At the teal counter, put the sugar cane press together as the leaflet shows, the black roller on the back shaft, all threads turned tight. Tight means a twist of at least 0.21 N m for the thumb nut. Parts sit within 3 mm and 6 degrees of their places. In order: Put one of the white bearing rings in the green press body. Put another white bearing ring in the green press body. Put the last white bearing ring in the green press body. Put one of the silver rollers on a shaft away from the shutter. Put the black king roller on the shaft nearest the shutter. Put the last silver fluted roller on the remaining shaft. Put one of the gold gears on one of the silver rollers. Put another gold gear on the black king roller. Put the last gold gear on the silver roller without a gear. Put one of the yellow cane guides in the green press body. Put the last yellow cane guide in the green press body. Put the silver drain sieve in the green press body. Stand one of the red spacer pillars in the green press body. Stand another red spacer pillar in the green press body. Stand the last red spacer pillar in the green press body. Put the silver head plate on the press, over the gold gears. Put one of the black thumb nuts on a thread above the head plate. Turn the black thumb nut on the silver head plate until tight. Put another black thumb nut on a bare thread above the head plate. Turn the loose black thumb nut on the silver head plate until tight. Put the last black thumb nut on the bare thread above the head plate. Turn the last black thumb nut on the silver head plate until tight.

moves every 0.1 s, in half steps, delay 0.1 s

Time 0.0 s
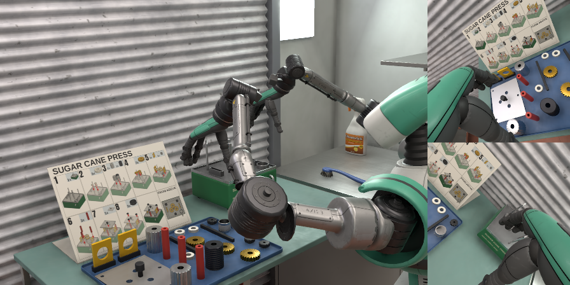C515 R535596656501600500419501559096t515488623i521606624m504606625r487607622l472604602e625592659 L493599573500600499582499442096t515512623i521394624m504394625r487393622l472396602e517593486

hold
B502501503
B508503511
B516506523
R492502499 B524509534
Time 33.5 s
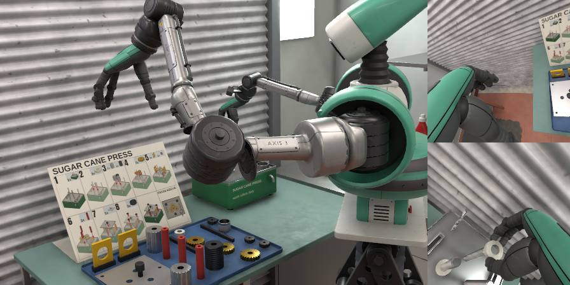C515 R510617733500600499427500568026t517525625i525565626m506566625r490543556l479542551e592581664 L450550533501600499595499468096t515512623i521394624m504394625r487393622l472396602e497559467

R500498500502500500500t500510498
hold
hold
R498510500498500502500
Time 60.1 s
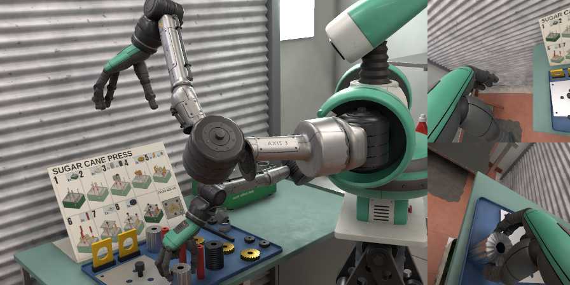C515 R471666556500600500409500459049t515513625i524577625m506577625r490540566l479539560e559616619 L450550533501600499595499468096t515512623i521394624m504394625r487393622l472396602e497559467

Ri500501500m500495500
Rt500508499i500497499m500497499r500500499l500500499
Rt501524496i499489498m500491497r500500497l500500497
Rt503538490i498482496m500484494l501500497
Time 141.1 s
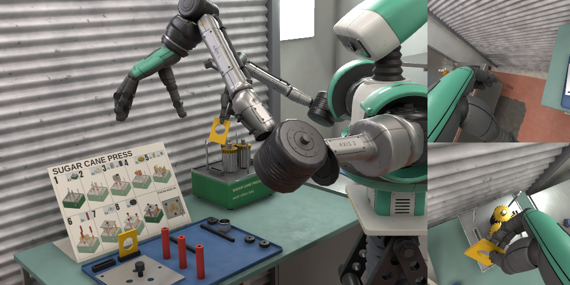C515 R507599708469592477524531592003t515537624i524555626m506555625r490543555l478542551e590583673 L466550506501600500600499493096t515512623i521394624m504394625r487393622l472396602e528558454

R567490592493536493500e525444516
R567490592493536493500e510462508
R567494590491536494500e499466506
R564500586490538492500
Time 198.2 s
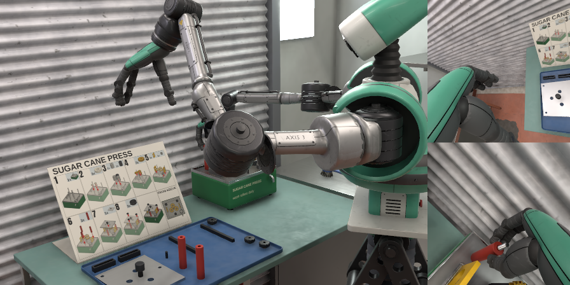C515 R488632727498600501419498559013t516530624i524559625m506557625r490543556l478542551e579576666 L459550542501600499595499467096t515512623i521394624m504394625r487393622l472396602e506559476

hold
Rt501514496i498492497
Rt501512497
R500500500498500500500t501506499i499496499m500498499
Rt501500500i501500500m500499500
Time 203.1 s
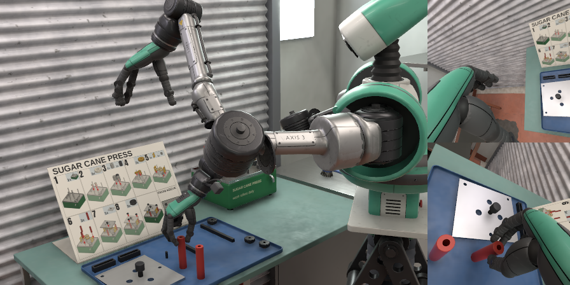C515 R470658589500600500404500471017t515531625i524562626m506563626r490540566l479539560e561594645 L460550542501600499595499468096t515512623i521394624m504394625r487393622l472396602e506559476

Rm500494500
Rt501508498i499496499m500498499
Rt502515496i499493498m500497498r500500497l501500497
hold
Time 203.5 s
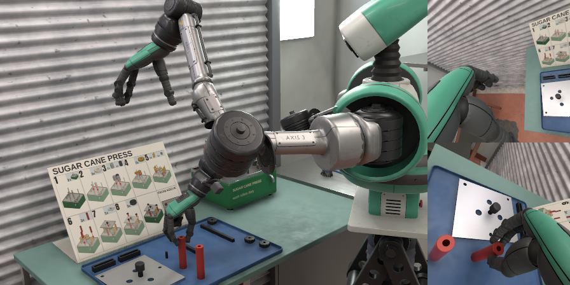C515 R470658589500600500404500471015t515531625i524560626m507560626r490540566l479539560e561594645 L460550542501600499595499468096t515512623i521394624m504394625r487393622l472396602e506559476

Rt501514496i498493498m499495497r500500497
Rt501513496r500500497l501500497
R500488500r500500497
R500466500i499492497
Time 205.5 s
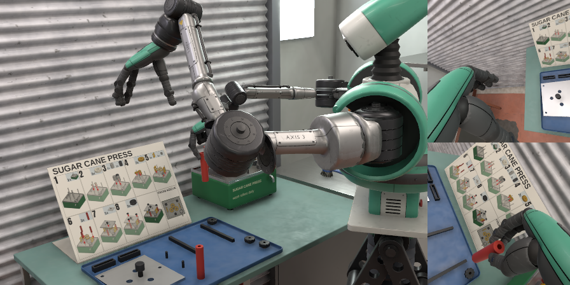C515 R488612653499600500404499526012t515533624i525560626m506560625r490543556l478542551e595572673 L460550542501600499595499468096t515512623i521394624m504394625r487393622l472396602e506559476

R529460607500526500500
R531462606500528500500e532478509
R531466608500528500500e530478507
R531470608502528500500
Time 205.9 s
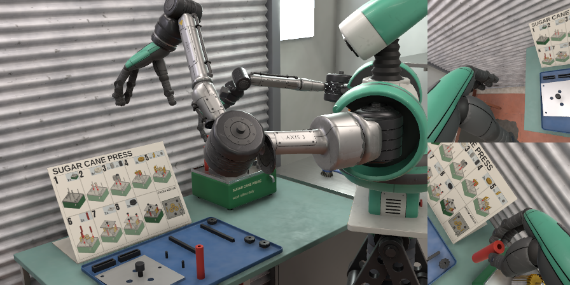C515 R494604675499600499410499544012t515533624i525560626m506560625r490543556l478542551e602568675 L460550542501600500595499467096t515512623i521394624m504394625r487393622l472396602e506559476

R532472610502528500500
R532476610500528500500
R532480612500528500500t502516495i497489496
R532484612502528500500
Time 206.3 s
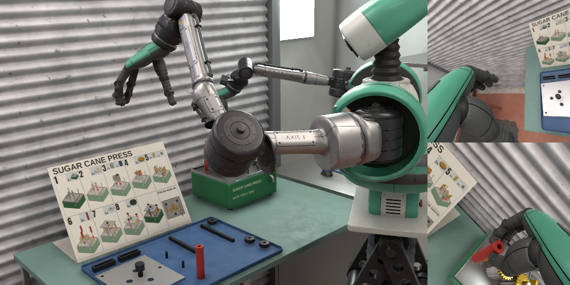C515 R501599697499600499420499561012t515533624i525560626m506560625r490543556l478542551e605567675 L460550542501600499595499467096t515512623i521394624m504394625r487393622l472396602e506559476

R532486612502528500500
R532490610500528500500
R532490610500530500500
R532490612502530500500e477490496
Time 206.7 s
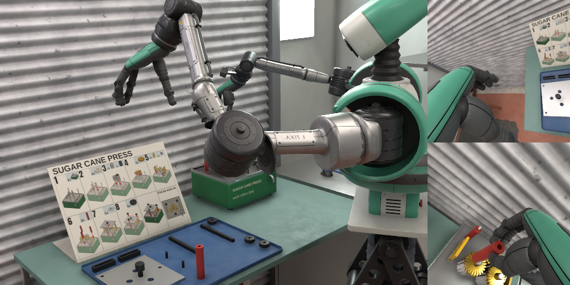C515 R507597720499600499434500575012t514533624i524560626m506560625r490543556l478542551e602566675 L460550542501600499595499467096t515512623i521394624m504394625r487393622l472396602e506559476

R532490612502528500500e465484496
R530490612502528500500
R528498603502526500500
R521508586504522501500
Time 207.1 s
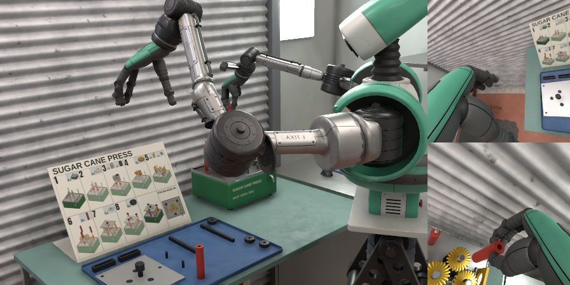C515 R514595743499600499450500587012t514533624i524560626m506560625r490543556l478542551e593563673 L460550542501600499595499468096t515512623i521394624m504394625r487393622l472396602e506559476

R514514558504516501500
R507508527
R501500508502502500500
hold
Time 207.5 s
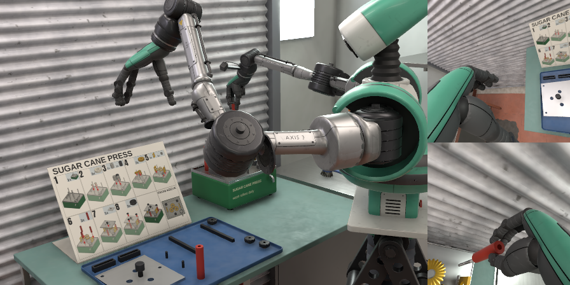C515 R517597753499600500458500591012t514533624i524560626m506560625r490543556l478542551e587562671 L459550542501600499595499467096t515512623i521394624m504394625r487393622l472396602e506559476

hold
R503506493502500502500
R506514487505500503500
R508514488
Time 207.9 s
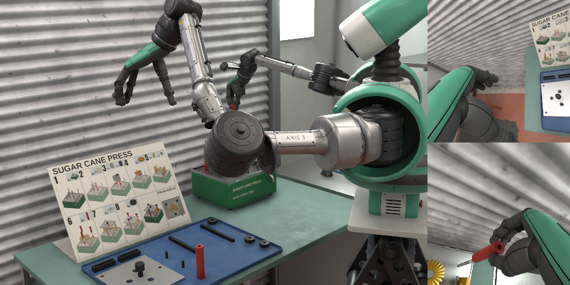C515 R517597753499600501458499591012t514533624i524560626m506560625r490543556l478542551e588563672 L460550542501600499595499467096t515512623i521394624m504394625r487393622l472396602e506559476

R506510497500500502500
R502506502
R500506500
R498504500
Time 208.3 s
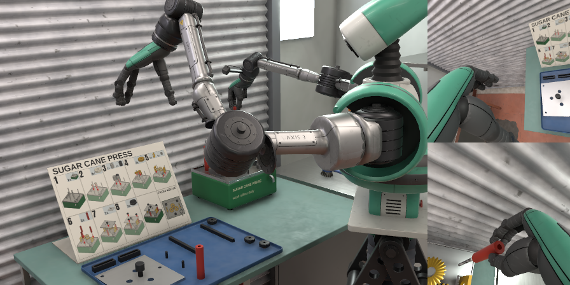C515 R518600752497600502459497591012t514533624i524560626m506560625r490543556l478542551e593565673 L460550542501600499595499467096t515512623i521394624m504394625r487393622l472396602e506559476

R500506502
R500506500
R502506500
hold
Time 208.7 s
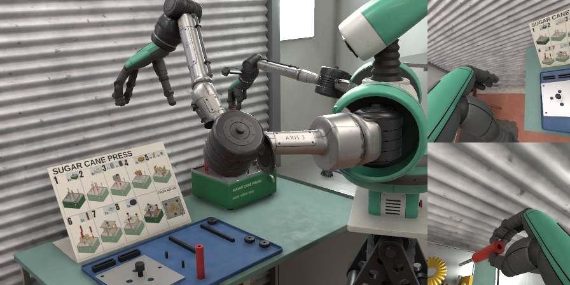C515 R518602752497600502458497591012t514533624i524560626m506560625r490543556l478542551e593565673 L459550542501600499595499467096t515512623i521394624m504394625r487393622l472396602e506559476

hold
hold
R500518500
R500540500
R500566500
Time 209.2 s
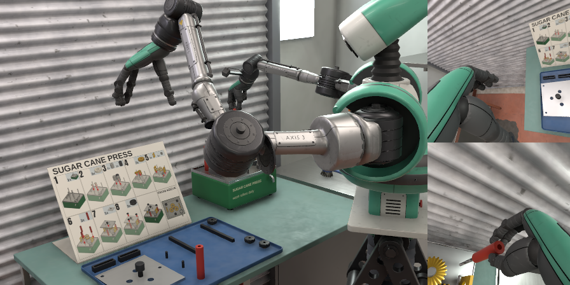C515 R518604752497600502458497591012t514533624i524560626m506560625r490543556l478542551e593567673 L460550542501600499595499467096t515512623i521394624m504394625r487393622l472396602e506559476

R500578500
R502586500
R502584500
R500570500
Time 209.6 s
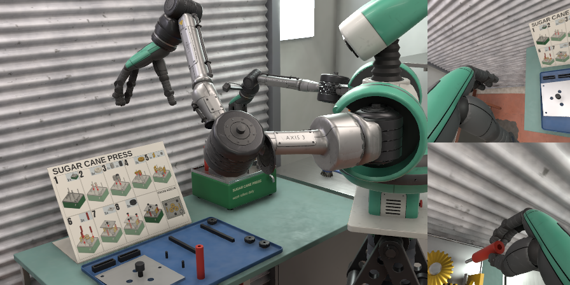C515 R518620752497600502458497591012t514533624i524560626m506560625r490543556l478542551e594573673 L460550542501600499595499467096t515512623i521394624m504394625r487393622l472396602e506559476

R500554500
R500536500
R502526500
R500514500
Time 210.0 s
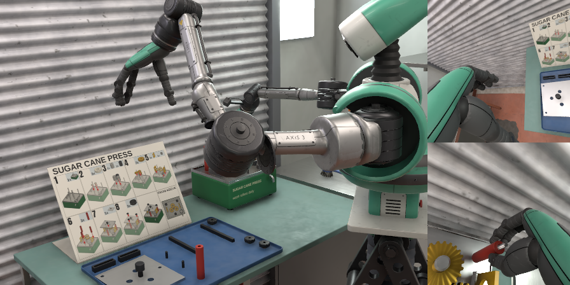C515 R518630752497600502458497591012t514533624i524560626m506560625r490543556l478542551e593576672 L460550542501600499595499468096t515512623i521394624m504394625r487393622l472396602e506559476

hold
hold
hold
hold
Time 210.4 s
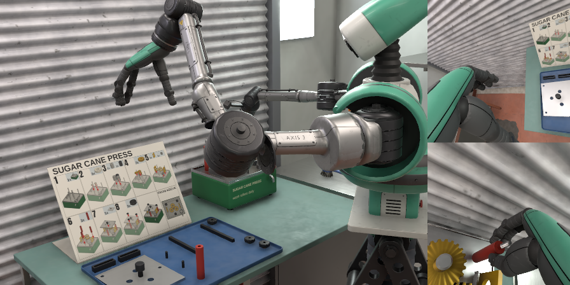C515 R518631752497600502458497591012t514533624i524560626m506560625r490543556l478542551e592576672 L460550542501600499595499467096t515512623i521394624m504394625r487393622l472396602e506559476

Rt500508498i499494498m500497499
Rt501500500i500499500m500499500
R500500500t500499500i500501500m500501500
Rt500499500i500502500m500502500
Rt500499500i500503500m500503500
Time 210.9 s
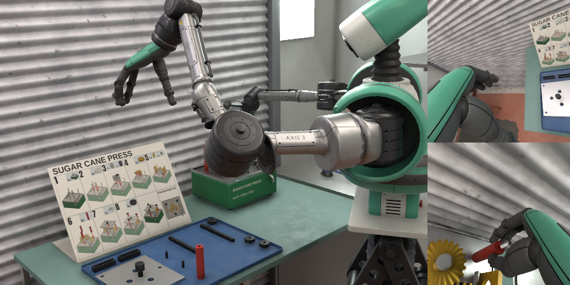C515 R518631752497600502458497591016t514531625i525561626m506561625r490543556l478542551e592576672 L460550542501600499595499467096t515512623i521394624m504394625r487393622l472396602e506559476

Rt500498500i500503500m500503500
Rt500493500i499508500m500508500r500499504l501498502
R502498500t501494500i499506500m500506500l501497503
Rt501496500r500498507l500498505
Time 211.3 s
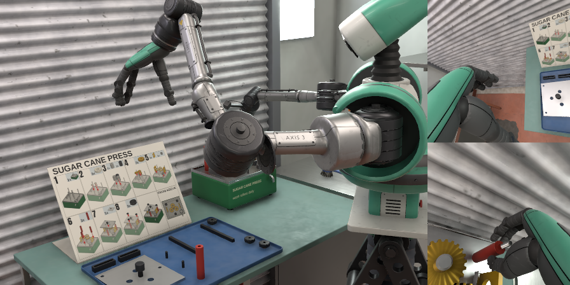C515 R518632752497600502458497591028t514526625i524568626m506568625r490542559l479540553e592576672 L460550542501600499595499468096t515512623i521394624m504394625r487393622l472396602e506559476

Rl500499503
Rr500500504l500500502
Rr500500502l501500502
Rr500500502
R500498500
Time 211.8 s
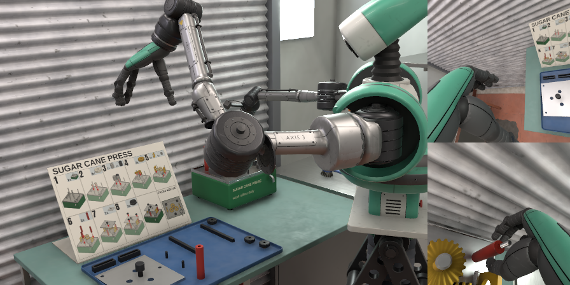C515 R518631752497600502458497591030t515524625i524569626m506569625r490541564l479539557e593576672 L460550542501600499595499467096t515512623i521394624m504394625r487393622l472396602e506559476

R500484500r500500502l500500502
R500462500
R499434496e512470508
R498410488
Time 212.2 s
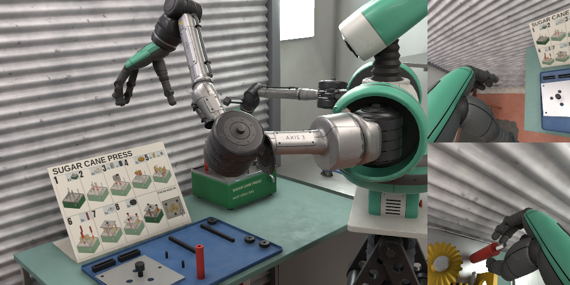C515 R518625752497600502458497591030t515524625i524569626m506569625r490541566l478539559e594573673 L459550542501600499595499467096t515512623i521394624m504394625r487393622l472396602e506559476

R494406468500494500500
R490426445500484500500
R486458423500472500500
R483492405498464498500
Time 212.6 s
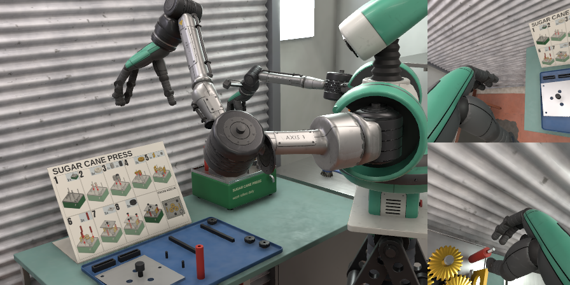C515 R516610742497600503450496586030t515524625i524569626m506569625r490541566l478539559e602569675 L460550542501600499595499467096t515512623i521394624m504394625r487393622l472396602e506559476

R481514392498460498500
R478524386498460498500
R477526384498460500500
R477528382498460500500
